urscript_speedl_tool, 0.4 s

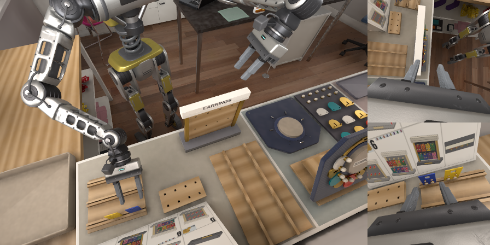R -194 613 107, 22 61 -76, -96 0 -28, 52. L 175 366 438, -49 87 -11, -21 0 98, 45. Base. Camera 1491, -2 83 55, 100 3 0

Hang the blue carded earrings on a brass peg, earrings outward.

speedl(in_tool([0.001, 0.000, 0.013, 0.00, 0.00, 0.00]), a=5) # right
rq_move(133) # right
speedl(in_tool([0.000, 0.000, 0.000, 0.00, 0.00, 0.00]), a=5) # left
rq_move(152) # left
set_base([0.000, 0.000, 0.000])
